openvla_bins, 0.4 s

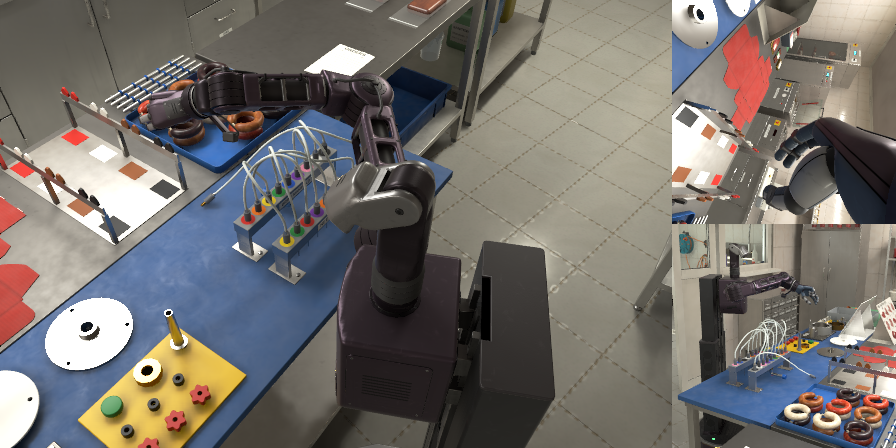R -340 -209 1153, -39 -14 91, -89 33 -33, 28, tips 13 19 104, 20 60 105, 5 60 105, -8 34 55, -18 33 50. Base. Camera 1077, 0 -68 -73

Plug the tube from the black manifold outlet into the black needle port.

107 139 138 55 188 144 91 128 128 128 128 128 128 128 128 128 128 128 128 128 128 128 128 128 128
